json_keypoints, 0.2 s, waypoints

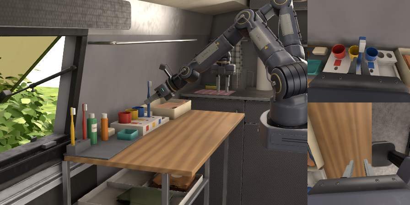R 392 -285 982, 0 0 -100, -100 0 0, 30. L 660 4 952, 82 0 -58, 0 -100 -1, 11. Base. Camera 6 1689 1239, 35 -92 -16, -94 -35 0
{"right": {"points": [391.6, -284.6, 1101.8, 416.7, -284.6, 981.8, 366.3, -284.7, 981.8]}, "left": {"points": [561.7, 3.6, 1021.2, 659.6, -11.9, 951.8, 659.7, 19.4, 952.1]}, "base": [0.0, 0.0, 0.000]}

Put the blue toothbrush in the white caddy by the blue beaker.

{"right": {"points": [391.6, -284.2, 1101.7, 416.7, -284.3, 981.7, 366.3, -284.4, 981.8]}, "left": {"points": [563.0, -27.0, 1017.1, 661.0, -41.3, 947.9, 661.2, -12.7, 948.1]}, "base": [0.0, -0.2, 0.000]}
